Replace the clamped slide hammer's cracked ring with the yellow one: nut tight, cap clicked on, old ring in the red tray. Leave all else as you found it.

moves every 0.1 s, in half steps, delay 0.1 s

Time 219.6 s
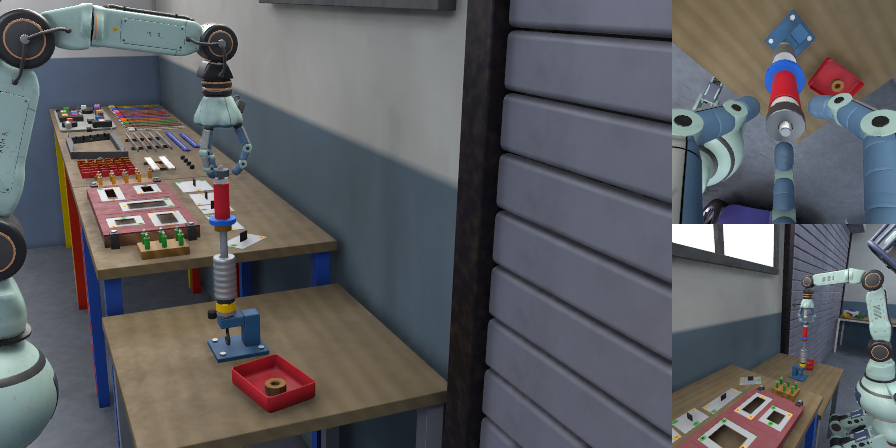C517 R442585628500600500570500428046t500469646i527516647m474515646e363520593

R500500498502390500500
R500500498500390500500
R500502500500390500500
R500502502500390500500
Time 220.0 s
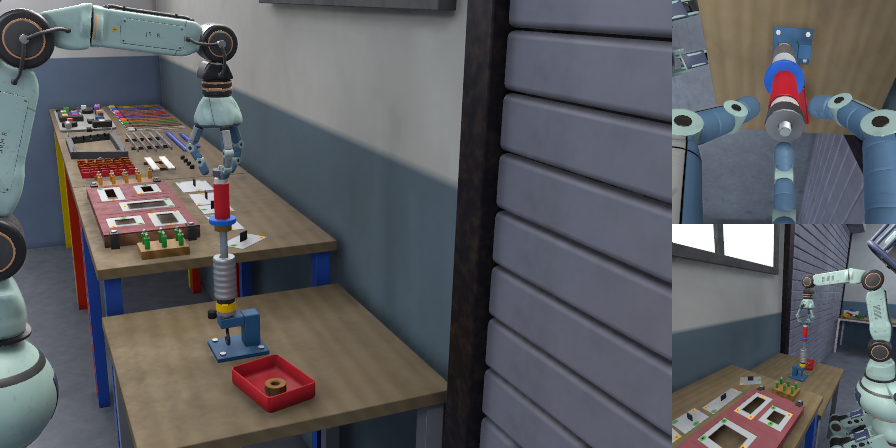C517 R442585628500600500600500503046t500469646i527516647m474515646e363520593

R500500500500390500500
R500500500500390500500
R500500500500392500500
R500500500500390500500
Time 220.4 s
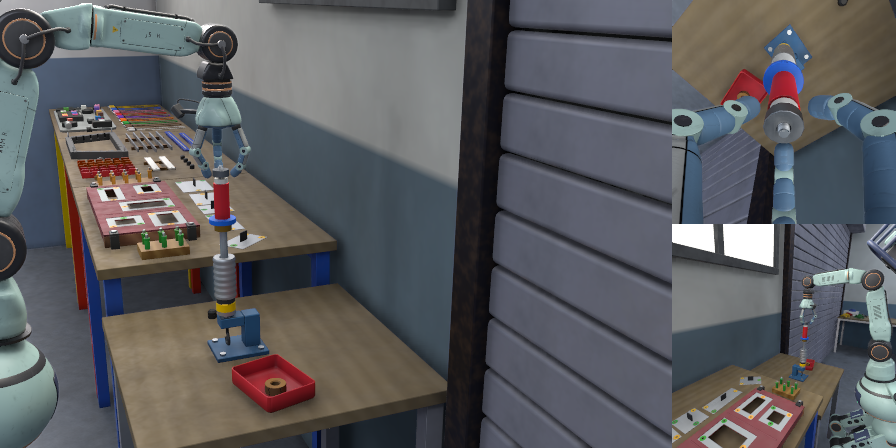C517 R442586628500600500565500576046t500469646i527516647m474515646e363520593

R500500500500390500500
R500500500500390500500
R500500500500390500500
R500500500500392500500
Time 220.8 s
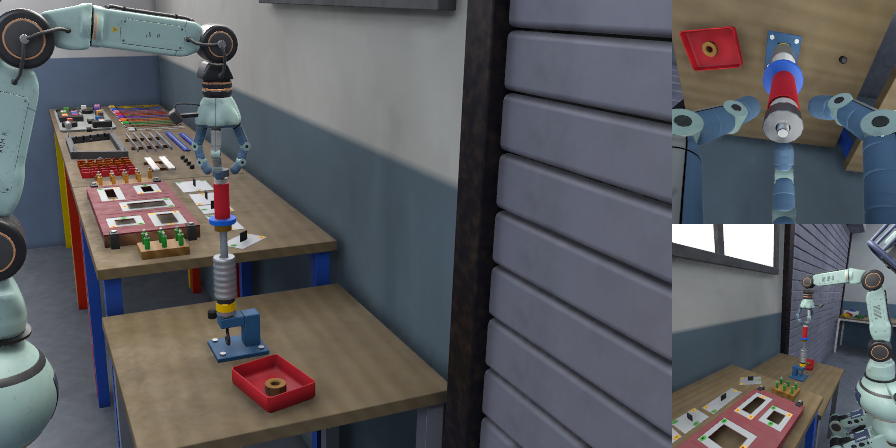C517 R442586628500600500487500599046t500469646i527516647m474515646e363520593

R500500500500392500500
R500500500500390500500
R500500500500388500500
R500500500500390500500
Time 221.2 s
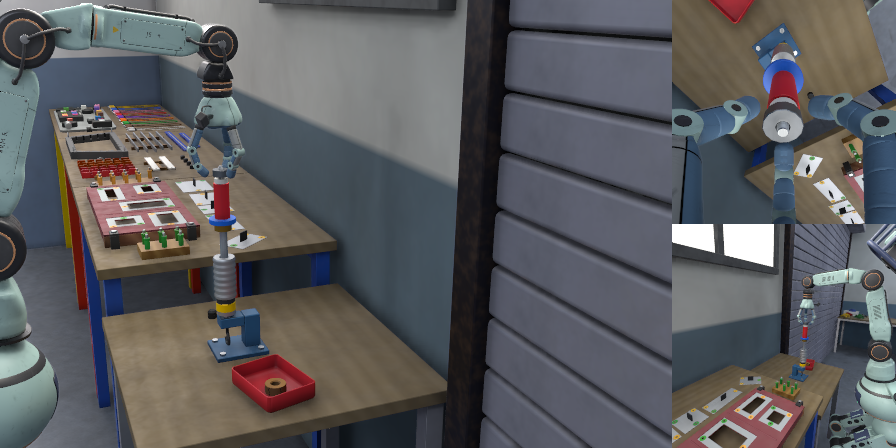C517 R442586628500600500418500558046t500469646i527516647m474515646e363520593

R500500500500392500500t500504499i494497498m505497499
R500500500500398500500t500504500i496498500m503498500
R500500500500438500500t500501500i498499500m501499500
Rt500506499i493496498m507496498
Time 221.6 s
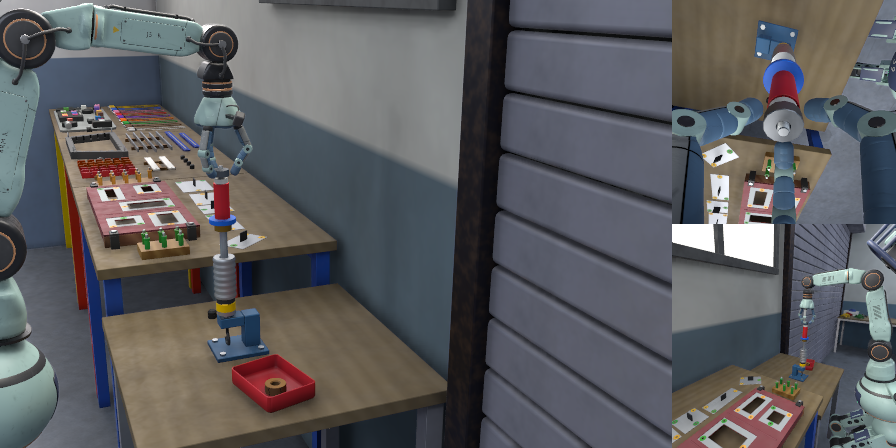C517 R442586628500600500401500486038t500473646i523514646m477513646e363520593

Rt500504501i497498501m503498501
Ri497498501
Rt500499500i500500501m499501500
Rt500506497i492495496m507496497
R500502500500508500500t500510495i488493493m512493494
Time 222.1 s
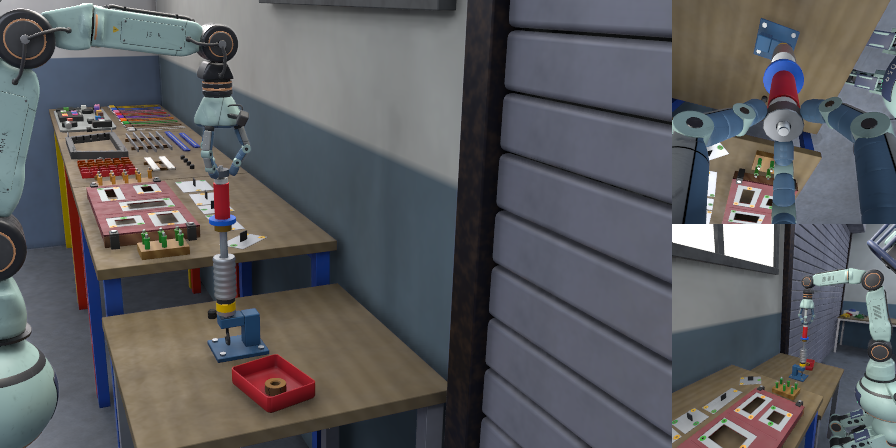C517 R442585628500600500401500483033t500475647i521512647m479512646e363520593

R500500500500546500500t500505498i493496497m506497498
R500500500500588500500t500506498i492495496m507496497
R500500500500608500500t500507497i490495495m508494496
R500500500500610500500t500509496i488494494m510493495
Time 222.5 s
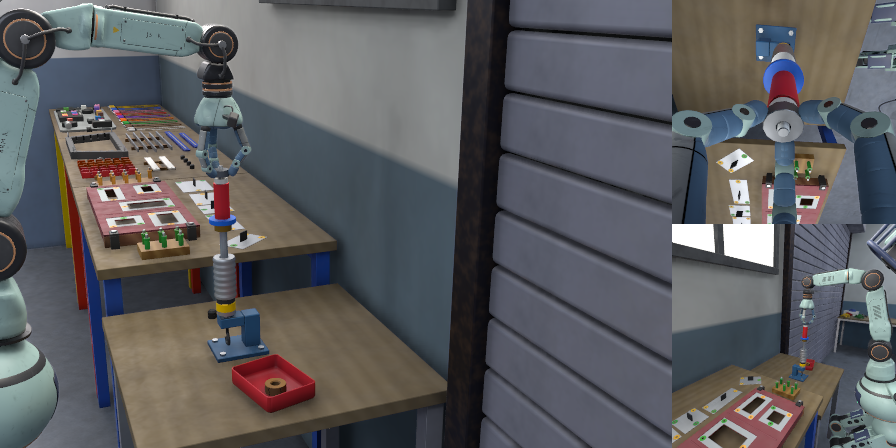C517 R442586628500600500401500516030t500476646i520511646m481512645e363520593

R500500500500608500500t500511496i486493493m512492494
R500500500500610500500t500512495i485492492m513491493
R500500500498612500500i484492492m514490493
R500498500498610500500t500512495
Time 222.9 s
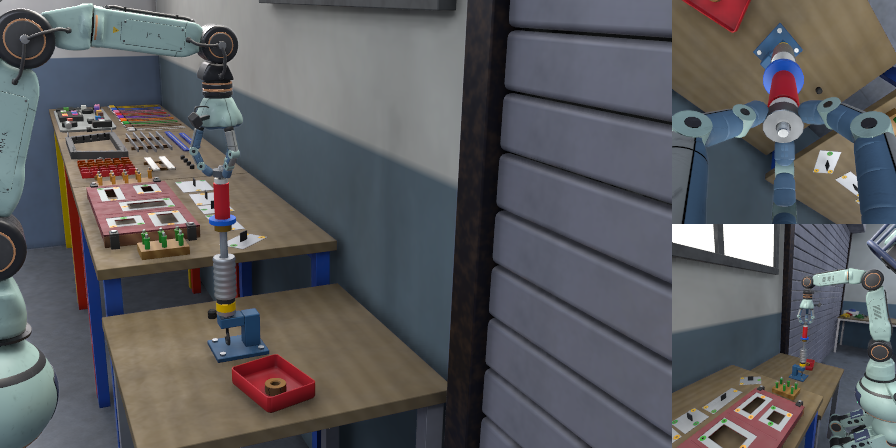C517 R442586628500600500446500584029t500477645i519511645m481511645e363520593

R500498500500610500500
R498500500500610500500
R498500500500608500500
R498498500500610500500
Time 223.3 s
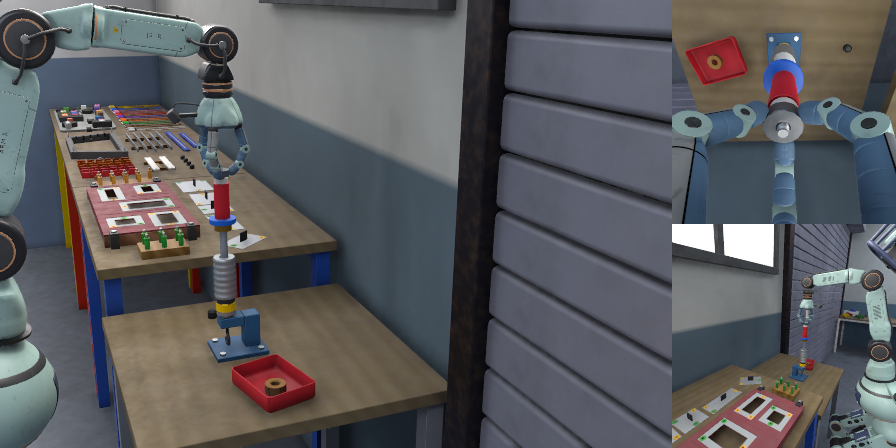C517 R442586628500600500526500597028t500477645i519511645m481511645e363520593

R498498500500610500500
R498500500500608500500
R498500500500612500500
R498498500500612500500
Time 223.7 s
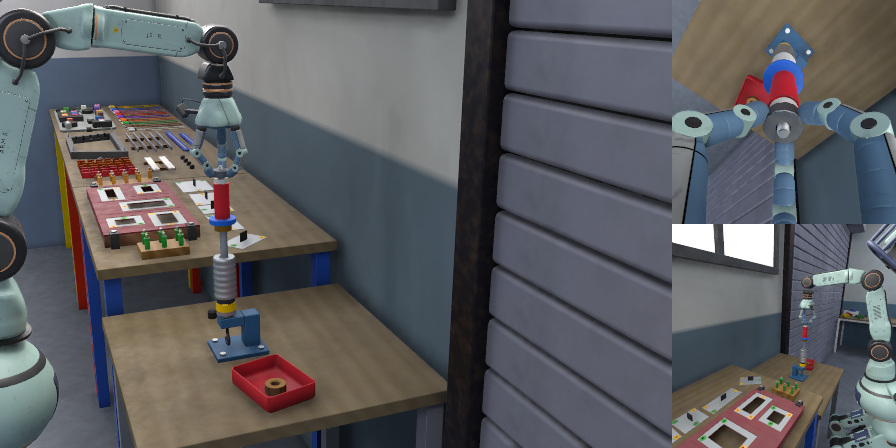C517 R442586628500600500588500547028t500477645i519511645m481511645e363520593

R498498500500608500500
R498500500500610500500
R498500500500612500500
R498498502500608500500
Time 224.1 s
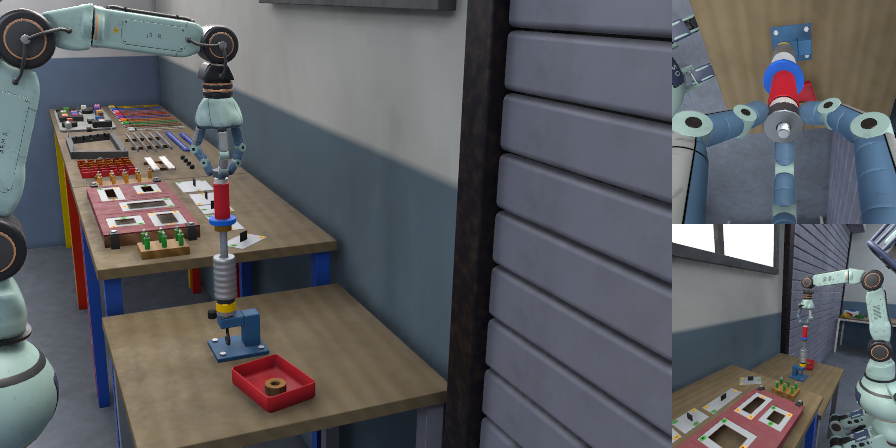C517 R442586628500600500594500466028t500477645i519511645m481511645e364520593

R498498502500610500500
R498500502500610500500i483492491m514489492
R498500502500610498500
R500498502500610498500
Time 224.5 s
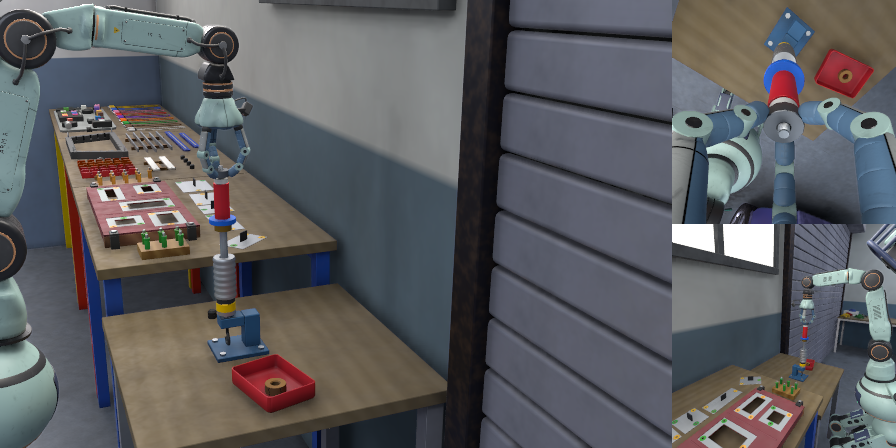C517 R442586628500600500538500408028t500478645i519511645m481512645e364520593

R500498502500608500500
R500500502500610500500
R500500502500610500500
R500498502500602500500t500509497i487493494m510492495
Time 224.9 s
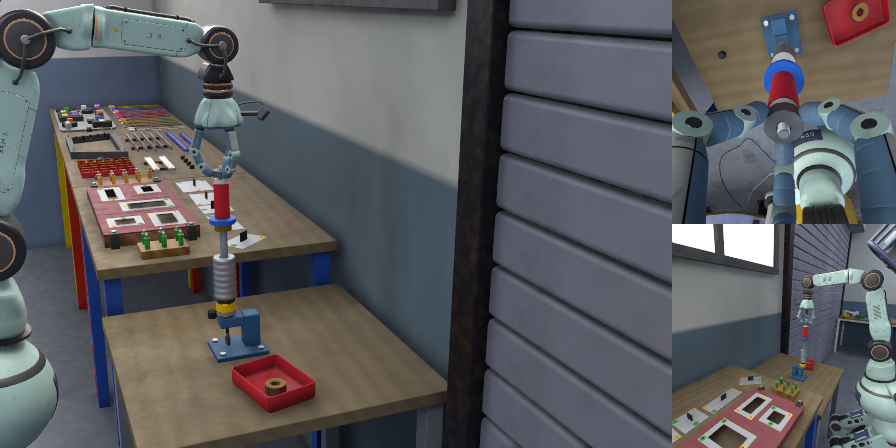C517 R442586628500600500457500410028t500478645i519511645m481511645e364520593

R500498502500562500500t500503499i496498499m504497499
R500500502500514498500t500499500i501501500m499501500
R500500500500456500500t500497500i502502500m497501500
R500500500500412500500t500495500i503502500m496502500
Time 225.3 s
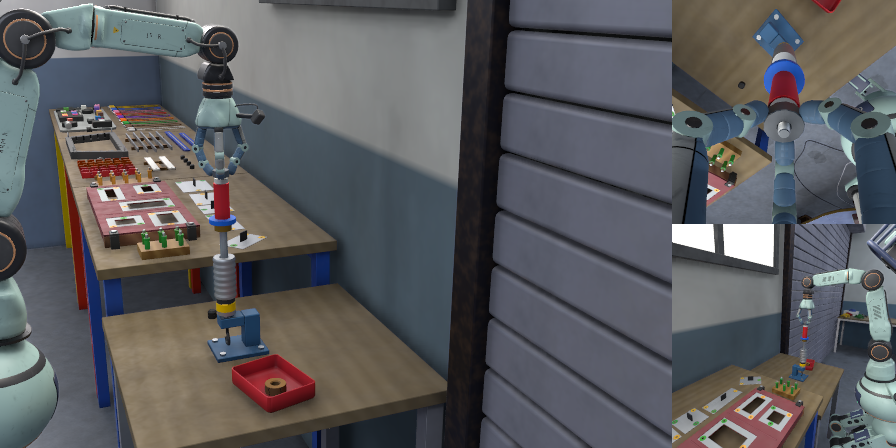C517 R442586628500600500422500438031t500477646i520512646m481512646e363520593

R500500500500394500500
R500500500500390500500i503501500m497502500
R500500500500388500500t500498500i503501500m497502500
R500500500500392500500t500498501i503501501m497501501
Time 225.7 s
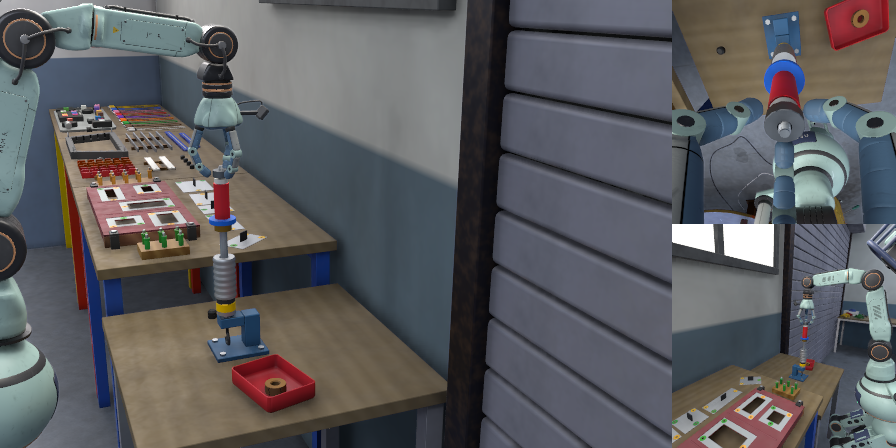C517 R442586628500600500484500401039t500472646i523514646m477514646e363520593

R500500500500390500500
R500500500500390500500
R500500500500388502500t500499500i501500500
R500500500500390502500
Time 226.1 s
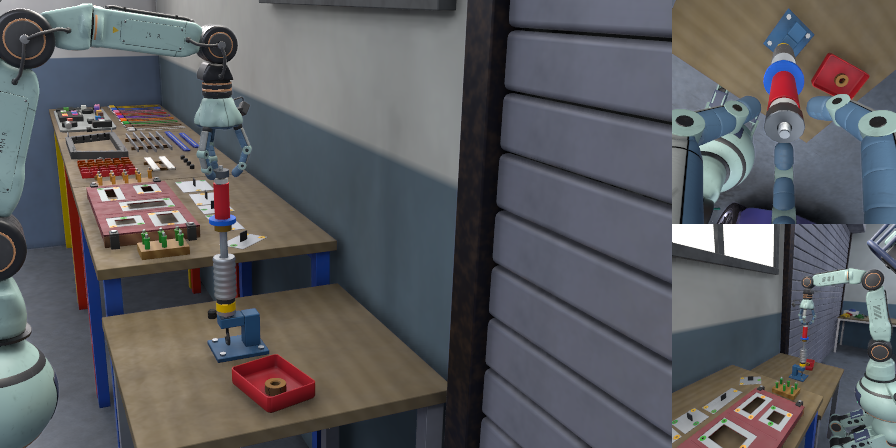C517 R442586628501600500562499421044t500470647i526515647m474515647e363520593

R500500500502392500500
R500500500502390500500
R500500500500388500500
R500500500500390500500
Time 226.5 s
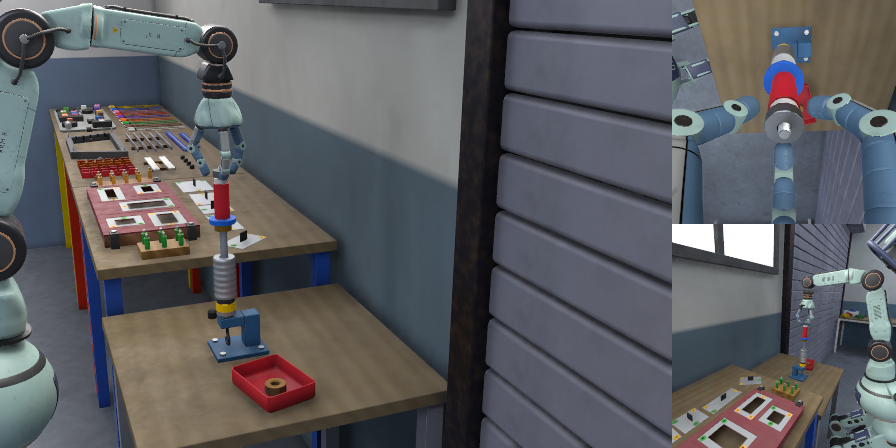C517 R442586628500600500600500493045t500469647i526515647m474515647e363520593

R500500500500390500500
R500500500500388500500
R500500500500390500500
R500500500500390500500
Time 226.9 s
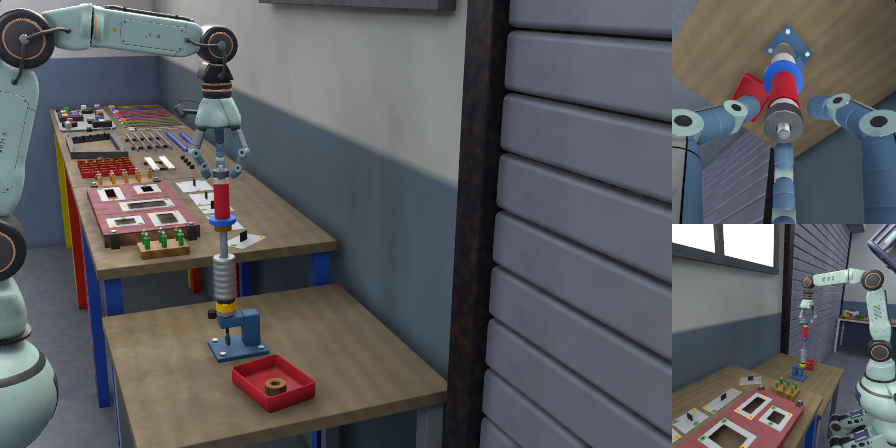C517 R442586628500600500572500569045t500469647i526515647m474515647e363520593

R500500500500390500500
R500500500500390500500
R500500500500392500500
R500500500500390500500
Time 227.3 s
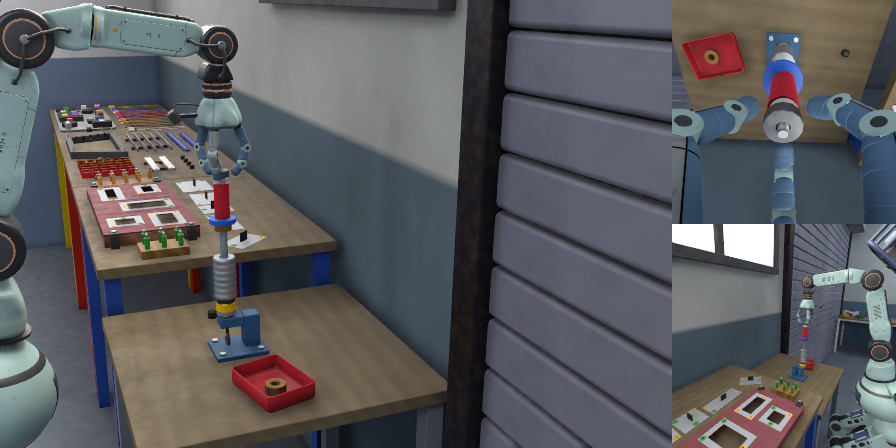C517 R442586628500600500498500600045t500469647i526515647m474515647e363520593

R500500500500390500500
R500500500500390500500
R500500500500388500500
R500500500500390500500i499500500m501500500
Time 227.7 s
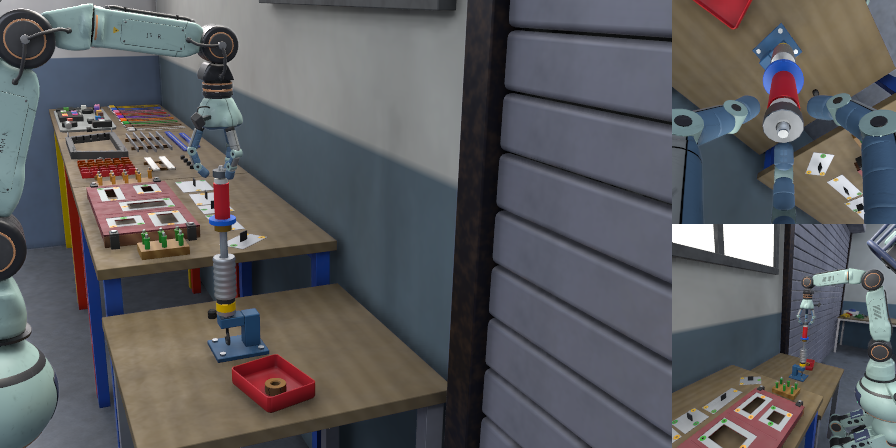C517 R442586628500600500425500566045t500469647i526515647m474515647e364520593

R500500500500390500500t500504499i494497498m506497498
R500500500500398500500t500505500i496498500m504498500
R500500500500436500500i496498500m504498500
Rt500504501i497498501m503498501
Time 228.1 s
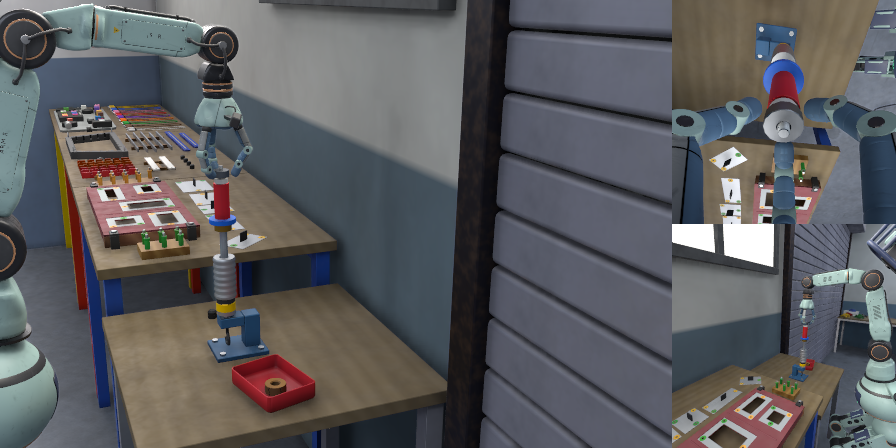C517 R442586628500600500400500492038t500472646i523513646m477513646e364520593

Rt500504500i496498500m504498500
Rt500501500i499500500m501499500
Rt500506498i493496497m507496497
Rt500510496i487492494m513492494
R500500500500508500500t500514494i483490491m517490491
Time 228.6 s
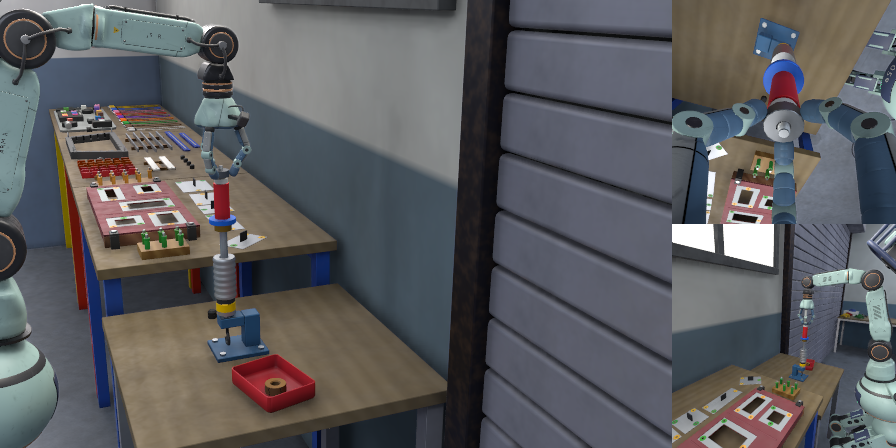C517 R442586628500600500402500482031t500476647i520512647m480512647e364520593

R500500500500546500500
R500500500500588500500t500510496i487492494m512493494
R500498500500608498500i487494494
R500498500500610498500t500511495i485493493m513491493
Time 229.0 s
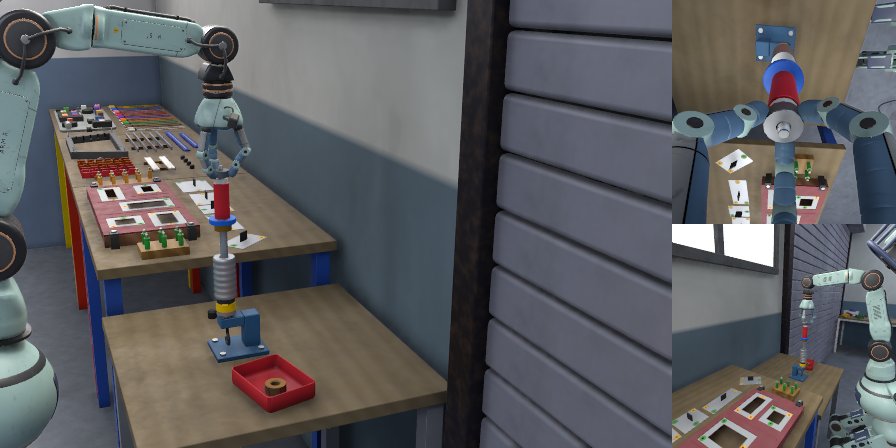C517 R442586628500600500401500516028t500477646i520510646m482511646e364520593

R500500500500610500500t500513494i483492491m515489491
R500500500500612502500t500514494i482491491m516489491
R500498500500612500500
R498498500500610500500
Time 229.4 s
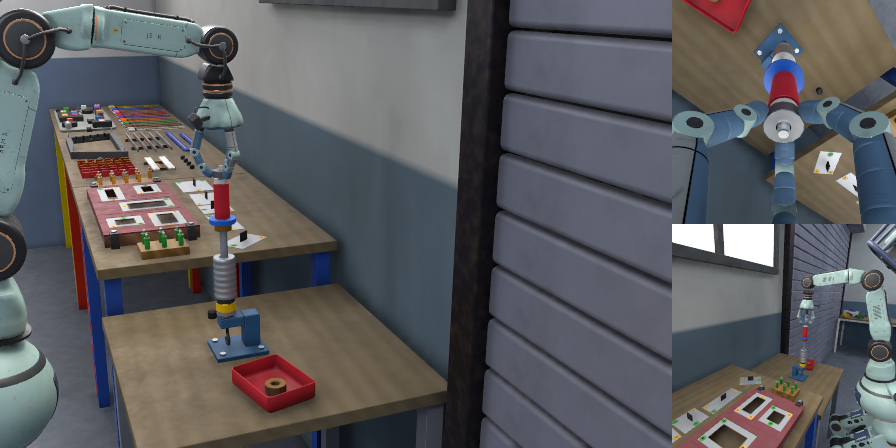C517 R442586628500600500446500584028t500477646i519510646m482511646e364520593

R498498500500612500500
R498498500500608500500
R498498500500610500500
R498498500500610500500
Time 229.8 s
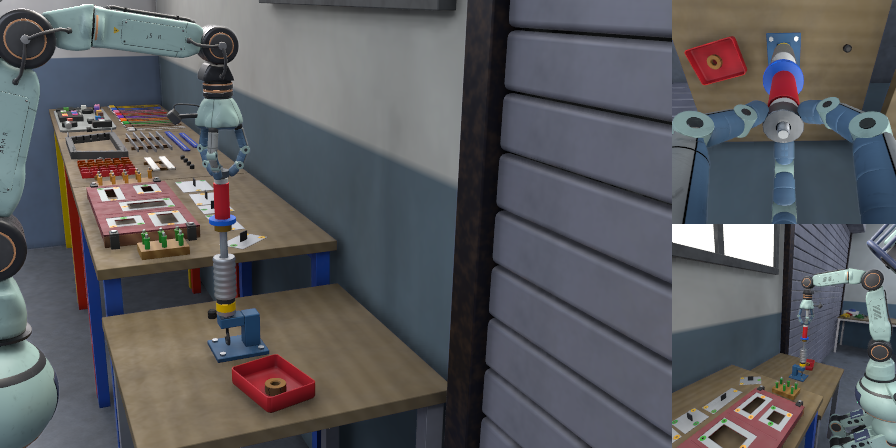C517 R442586628500600500525500597028t500477646i519510646m482511646e363520593

R498498500500610500500
R498498500500610500500
R498498500500608500500
R498498500500610500500
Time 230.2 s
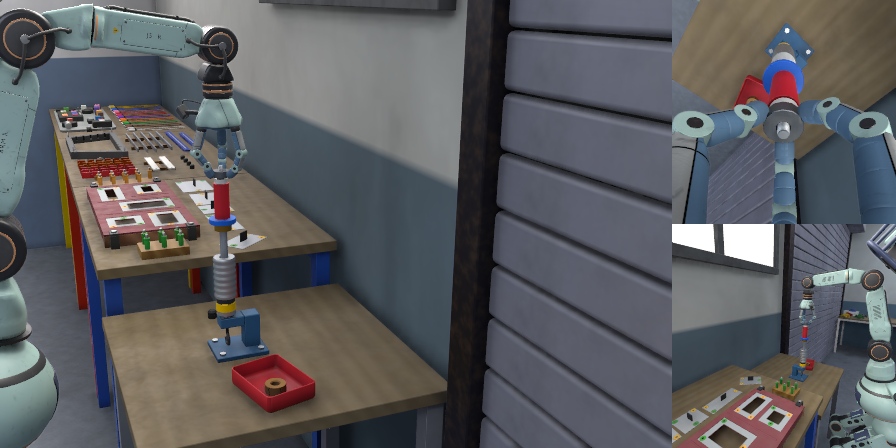C517 R442586628500600500588500547028t500477646i519510646m482511646e363520593

R498498502500612500500i482492491m516488491
R498498502500610500500
R498498502500610500500
R498500502500610500500
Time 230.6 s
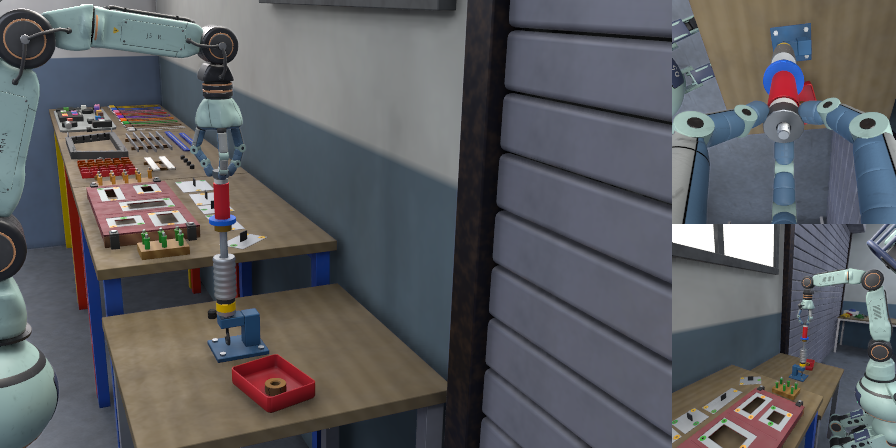C517 R442586628500600500594500466028t500478646i519511646m481511646e363520593

R498500502500610500500
R500498502500608500500
R500498502500612500500
R500498502500612500500
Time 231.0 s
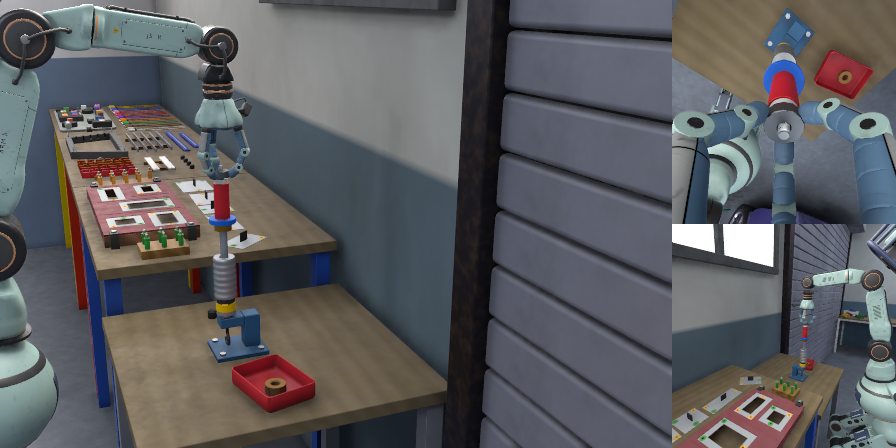C517 R442586628500600500539500408028t500478646i519511646m481511646e364520593

R500498502500610500500
R500500502500610500500
R500500502500610498500
R500498500500602498500t500510496i486493494m513491494
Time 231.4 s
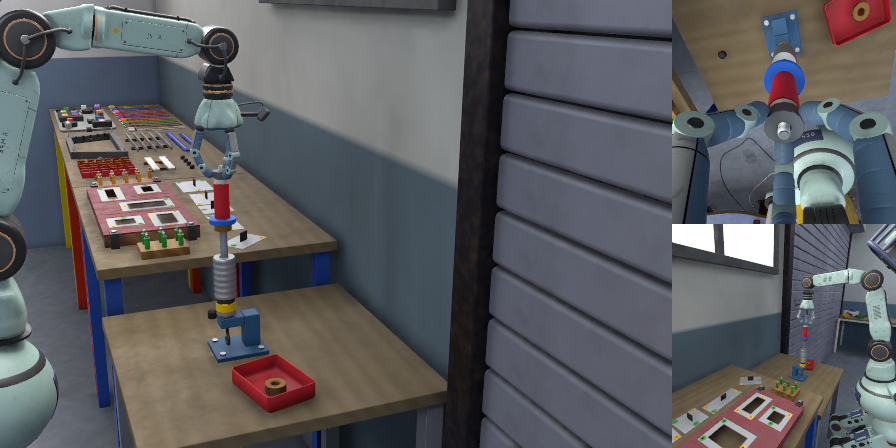C517 R442587628500600500457500410028t500478646i519511646m481511646e364520593

R500498500500562500500t500503499i495498498m504497498
R500498502500514500500t500499500i501501500m499501500
R500500502500456500500t500497500i502502500m497501500
R500500500500410500500t500495500i504502500m496502500
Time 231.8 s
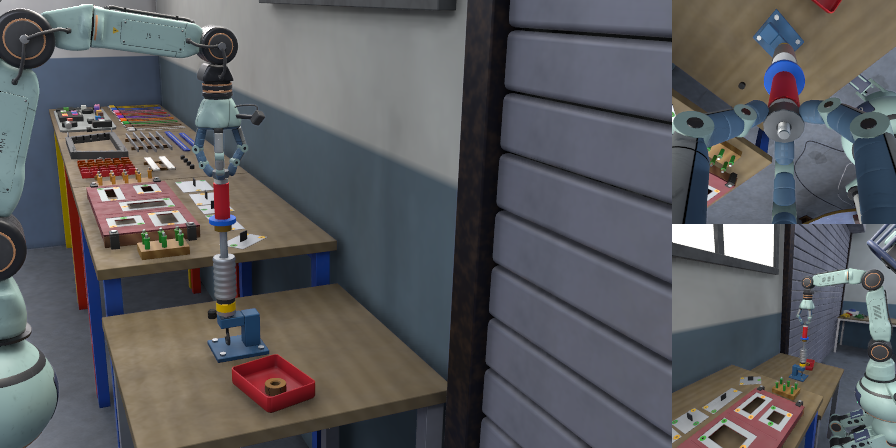C517 R442586628500600500421500438031t500477646i520512646m480512646e363520593

R500500500500392500500t500493500i506502500m494504500
R500500500500388500500t500495500m495503500
R500500500500388500500
R500500500500390500500
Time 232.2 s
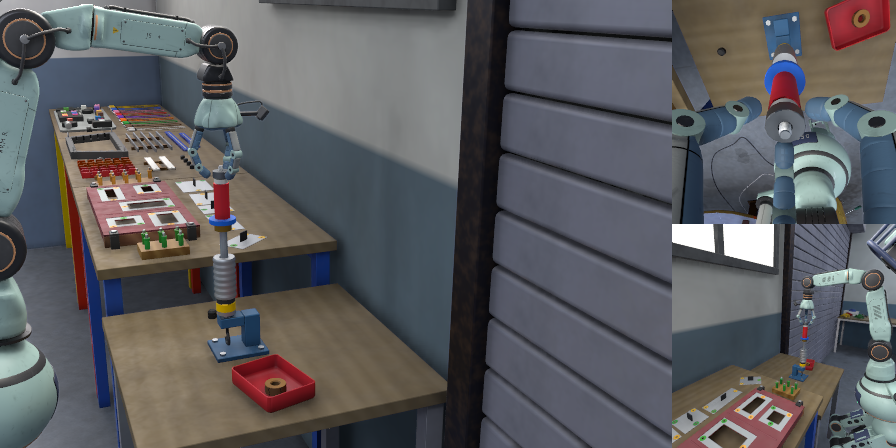C517 R442586628500600500483500401043t500470646i525515646m475515646e363520593

R500500500500392500500
R500500500500390500500
R500500500500388500500
R500500500500388500500
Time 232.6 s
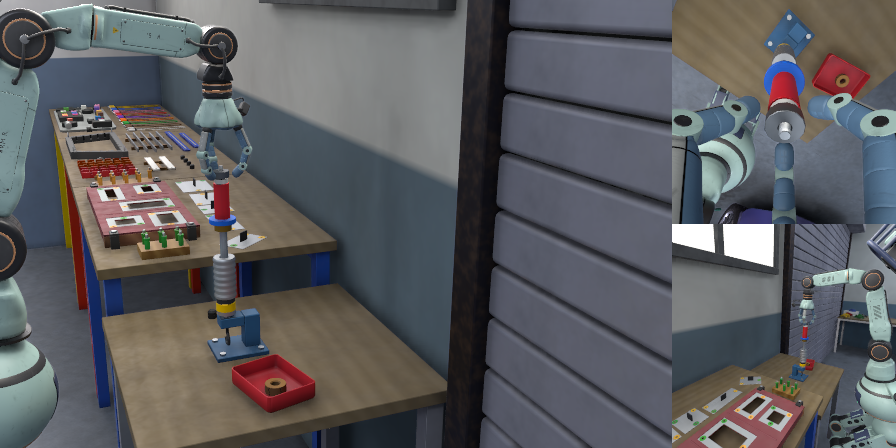C517 R442586628500600500561500421045t500469646i527515646m474515646e363520593

R500500500500390502500
R500500500500390502500
R500500500500390500500
R500500500500388500500
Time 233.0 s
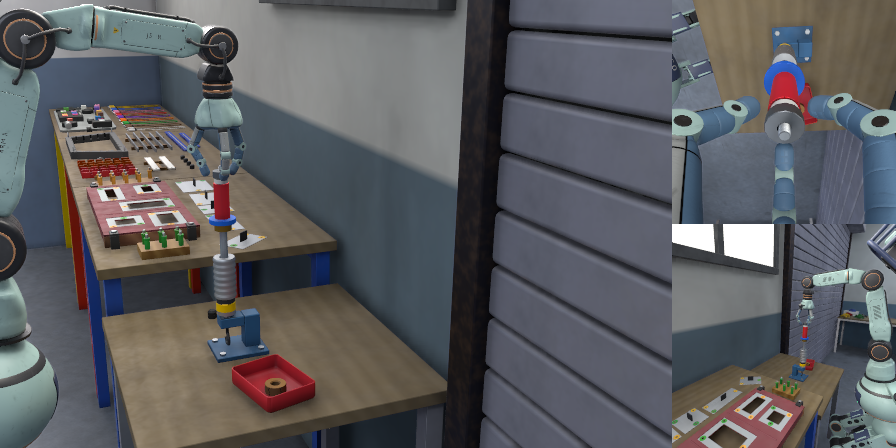C517 R442586628500600500600500492045t500469646i527515646m474515646e364520593

R500500500500388500500
R500500500500390500500
R500500500500392500500
R500500500500390500500
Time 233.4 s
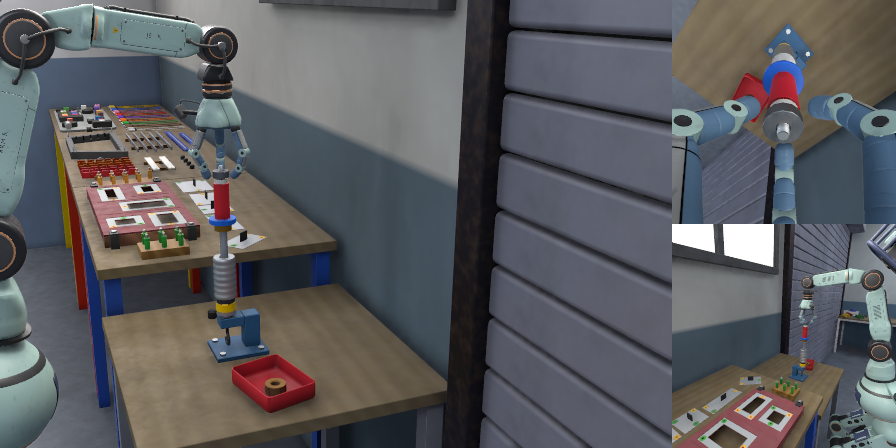C517 R442586628500600500573500569045t500469646i527515646m474515646e363520593

R500500500500390500500
R500500500500390502500
R500500500500392502500
R500500500500390500500
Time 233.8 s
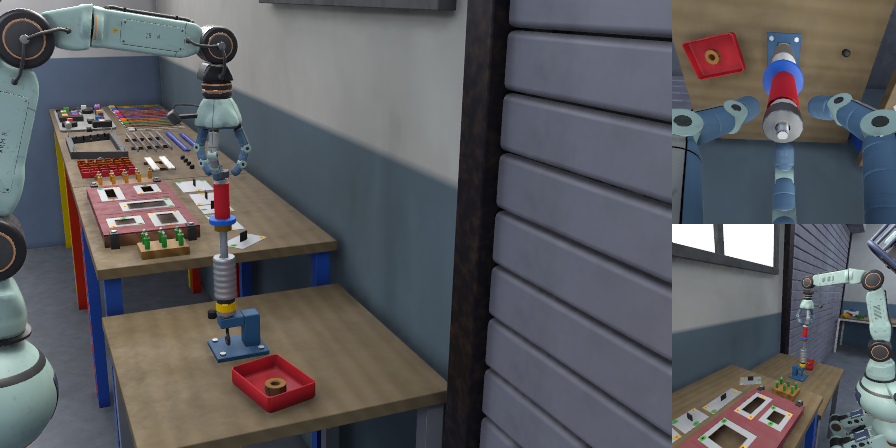C517 R442586628500600500498500600045t500469646i527515646m474515646e363520593

R500500500500390500500
R500500500500390500500
R500500500502388500500
R500500500502390500500
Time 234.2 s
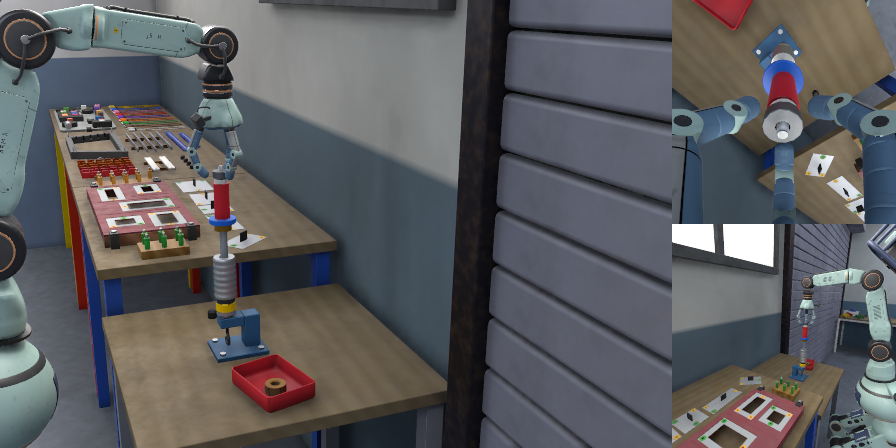C517 R442586628500600500425500566045t500469646i527515646m474515646e364520593

R500500500500392500500t500504499i495497498m505497498
R500500500500396500500t500504500i496498500m503498500
R500500500500436500500t500509501m503498501
Rt500503501i498499501m502499501
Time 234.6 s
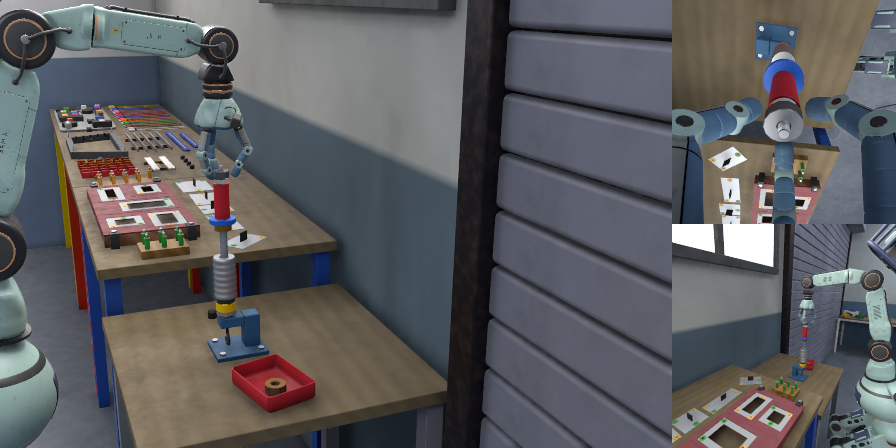C517 R442586628500600500400500491039t500472646i524514646m477514645e364520593

Rt500504500i497498500m503498500
Rt500500499i496498500m504497500
Rt500502500i499500500m501499500
Rt500507497i493496497m506496497
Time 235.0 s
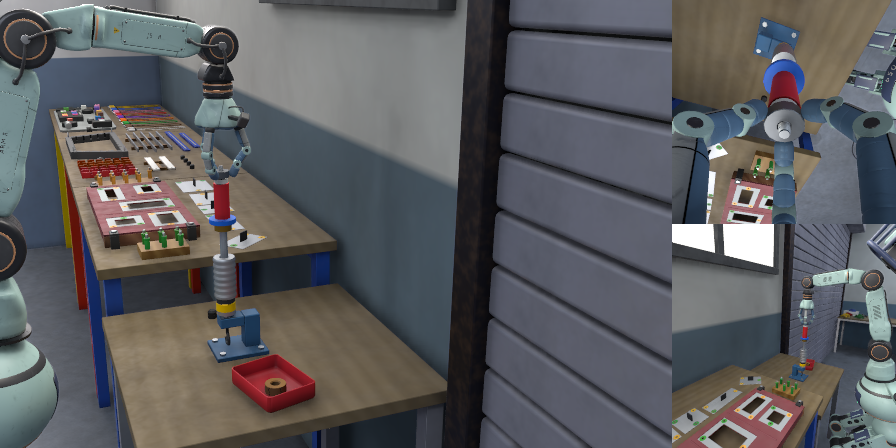C517 R442586628500600500402500482033t500476647i521512646m479512646e364520593

R500500500500508500500t500510496i490494495m509495495
R500500500500548500500t500510496i490494495m510495495
R500500500500588500500t500511496i489493495m511494495
R498500500500604500500i488494495m510493495
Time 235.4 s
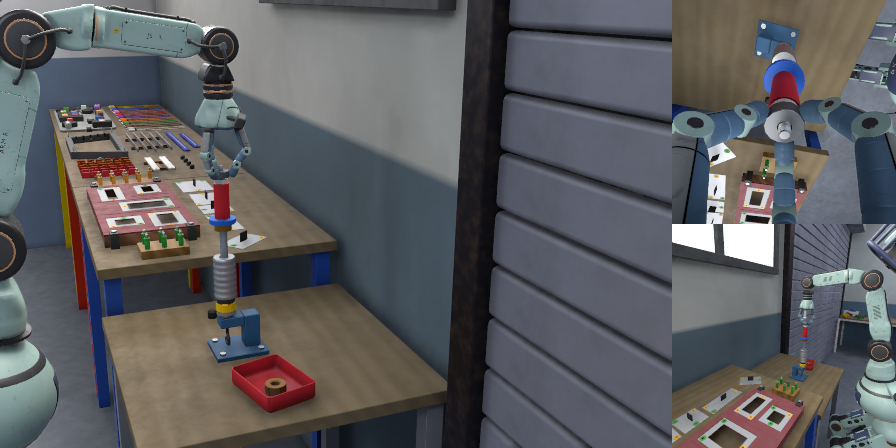C517 R442586628500600500400500498029t500477646i520511646m481512645e364520593

R498500500500608500500t500512495i486493493m511491494
R498498500500612500500t500514494i484492492m513490493
R498498500498612500500t500515493i483492491m515490492
R498500500498610500500i483492492
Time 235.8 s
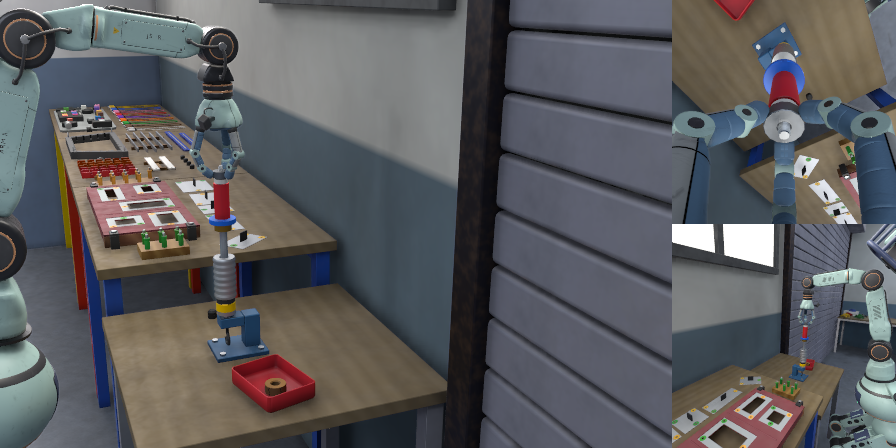C517 R442587628500600500429500571028t500478646i520511645m481511645e363520593

R498500500500610500500
R498498500500610500500
R498498500500610500500
R498498502500612500500
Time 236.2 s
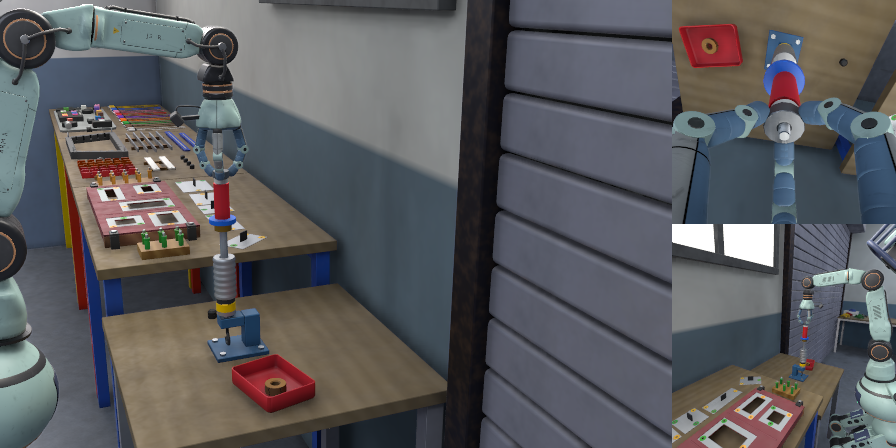C517 R442587628500600500504500600028t500478646i519511645m481511645e363520593

R498498502500610500500
R498498500500610500500
R498498502500612500500
R500498502500612500500
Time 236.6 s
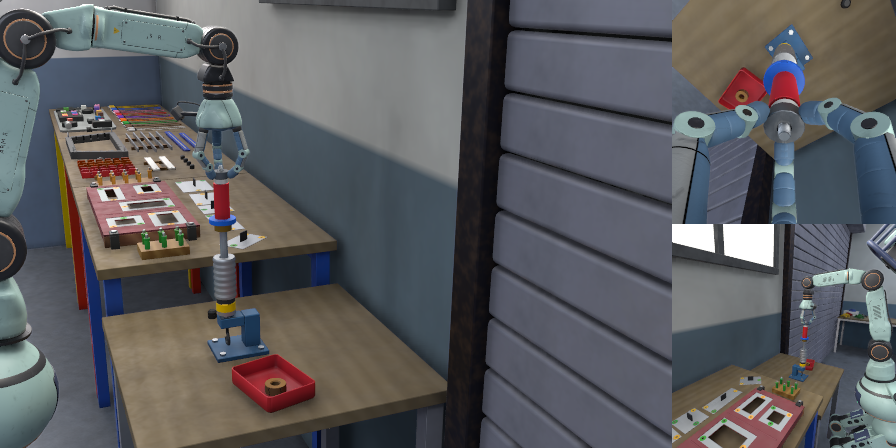C517 R442587628500600500577500564028t500478646i519511645m481511645e363520593

R500500502500612500500
R500500502500610500500
R500498502500612500500
R500498502500610498500
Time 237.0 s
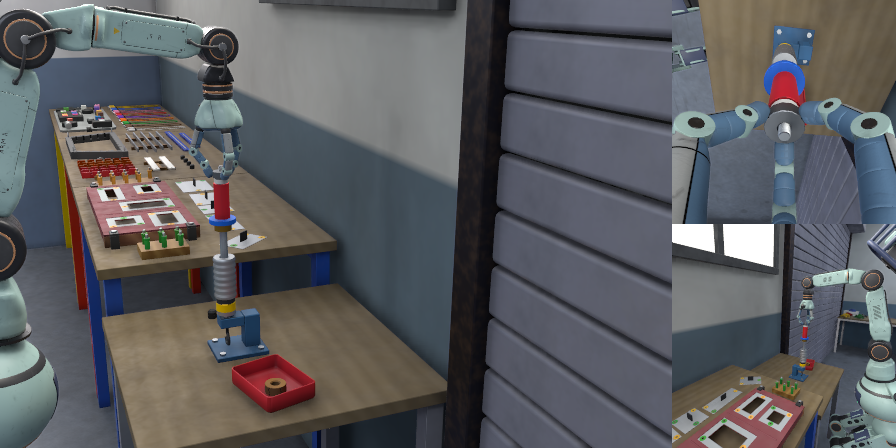C517 R442587628500600500599500486028t500478646i519511645m481511645e364520593

R500498500500610498500
R500498500500608500500
R500500500500610500500
R500500500500610500500
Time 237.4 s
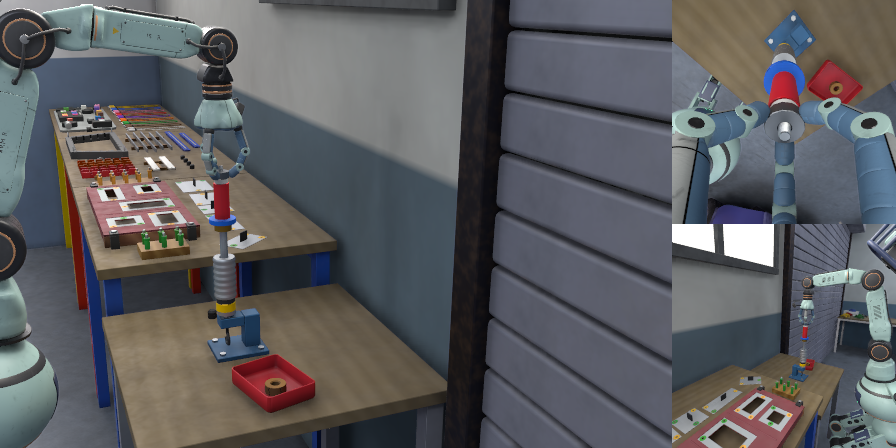C517 R442587628500600500556500417028t500478646i519511645m481511645e363520593

R500498500500610500500t500514494i484491492m515489492
R500498500500610500500
R500500500500612500500
R500500500500612500500
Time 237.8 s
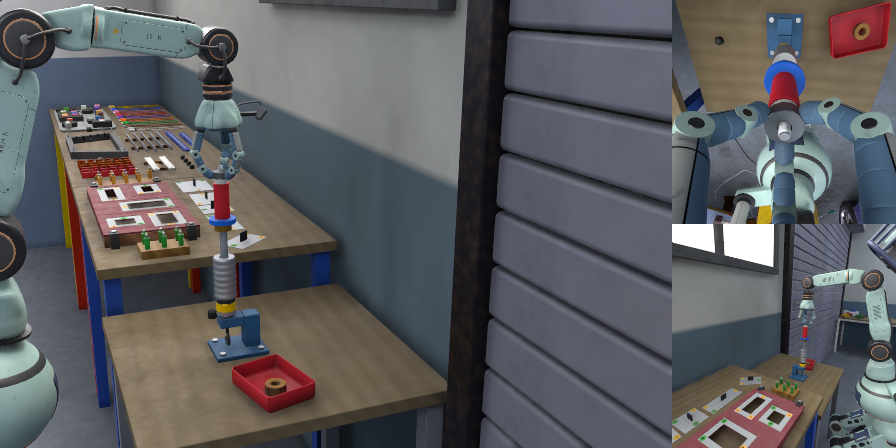C517 R442587628500600500478500403028t500478646i519511645m481511645e363520593

R500498500498604500500t500511496i487493494m511492494
R500498500498562500500t500504498i496498498m504497498
R500500500500514500500t500499500i501501500m499501500
R500500500500458500500t500497500i503502500m497502500
